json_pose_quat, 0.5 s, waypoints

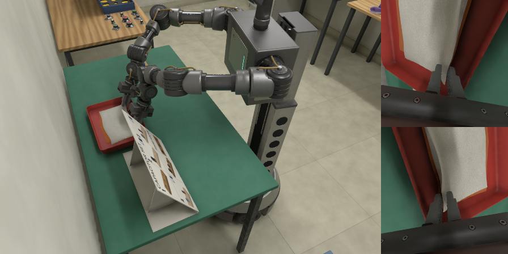R 673 -169 32, 40 24 -88, 86 23 45, 11. L 626 14 33, 41 23 -89, -86 -23 -45, 13. Base. Camera 555 1035 1032, -14 -69 -71, -98 20 0
{"right": {"position": [0.673, -0.169, 0.032], "rotation": [0.094, 0.581, 0.777, 0.222], "gripper": 0.011}, "left": {"position": [0.626, 0.014, 0.033], "rotation": [0.219, -0.777, 0.582, -0.097], "gripper": 0.013}, "base": [0.000, 0.000, 0.000]}

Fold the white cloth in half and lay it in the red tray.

{"right": {"position": [0.668, -0.168, 0.052], "rotation": [0.096, 0.580, 0.779, 0.219], "gripper": 0.023}, "left": {"position": [0.620, 0.010, 0.053], "rotation": [0.222, -0.776, 0.583, -0.095], "gripper": 0.021}}
